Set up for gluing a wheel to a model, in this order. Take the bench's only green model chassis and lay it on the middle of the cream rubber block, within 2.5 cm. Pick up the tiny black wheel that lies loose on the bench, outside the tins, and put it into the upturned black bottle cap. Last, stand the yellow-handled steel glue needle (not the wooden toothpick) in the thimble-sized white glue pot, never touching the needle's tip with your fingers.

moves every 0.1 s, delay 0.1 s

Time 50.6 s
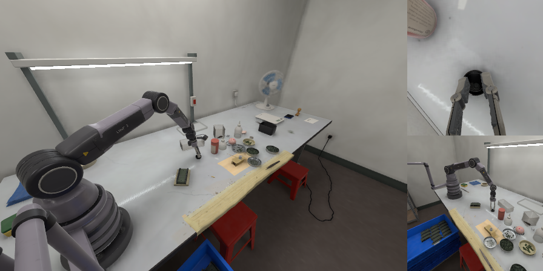C530 R494641430528596500499500400018

R512492479500505514500
R514495476501506516500
R514499475501507517500
R513500474501507517500
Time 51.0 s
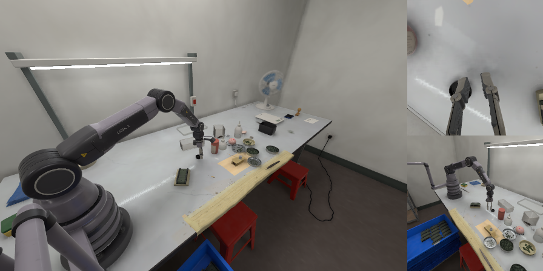C530 R499638421509600499491500400018

R513500475502506516500
R514500475503506516500
R514501475503507517500
R513501475503507517500
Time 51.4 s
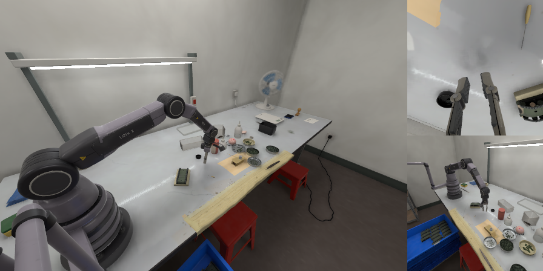C530 R504638410484599503482500402018

R513501475503507516500
R513501474504507515500
R513501474504507515500
R513505474505507516500
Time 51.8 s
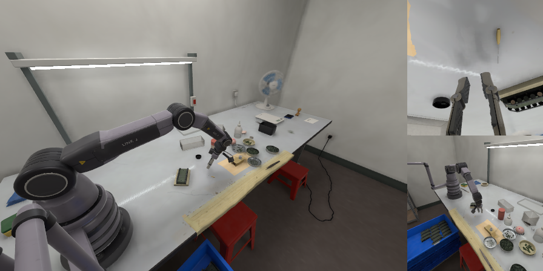C530 R510638399463592511472500404018

R513508474505506515500
R511510478504505512500
R508510484502504508500
R504507492501502504500
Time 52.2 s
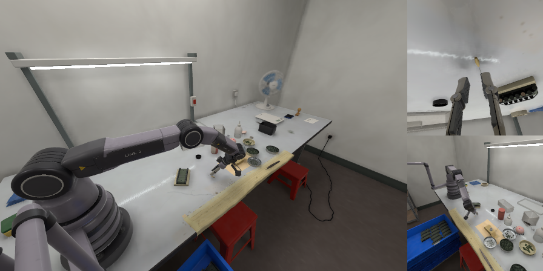C530 R515642389447582521464500407018

hold
R500500500
hold
R500501500
R501506499
R501510498
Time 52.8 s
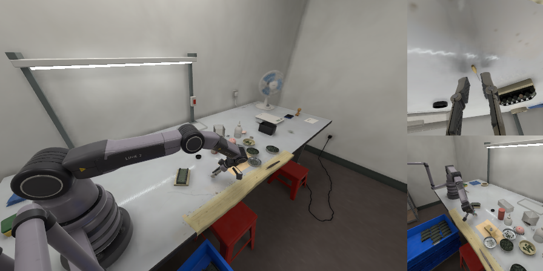C530 R515643388445581522463500407018

R500508498
R500503499
R500501499500500500497
hold
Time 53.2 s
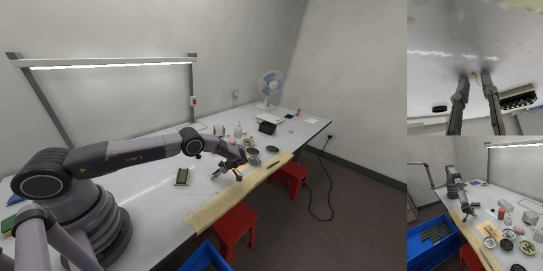C530 R515646387445581522463500407018

R500501500500500500482
hold
hold
hold
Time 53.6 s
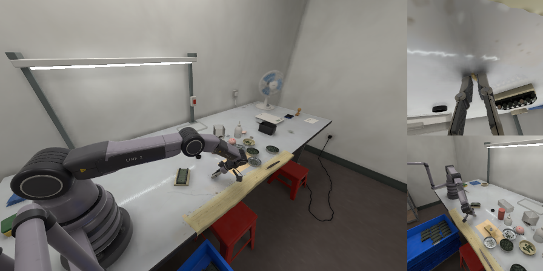C530 R515646387445581522463500407006

hold
hold
R501497501499500499500
R503489502499499497500
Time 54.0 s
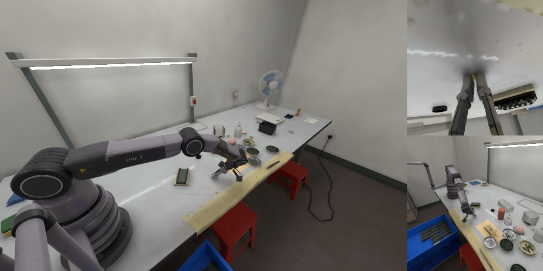C530 R515646387445581522463500407005

R507480506498498494500
R511474510496497489500
R515475513495496486500
R516479514495496484500
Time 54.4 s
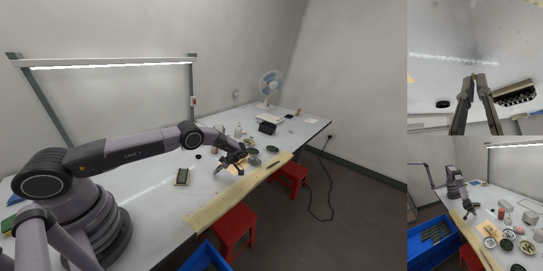C530 R518639389452586517465500406005

R517484514494496483500
R517485515494495482500
R518486515495495482500
R518486514496495482500
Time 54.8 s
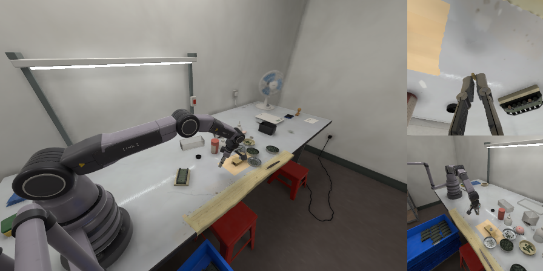C530 R525631395474596507472499404005

R517487514496495483500
R517487514496496483500
R518488515496496482500
R518490515496495482500
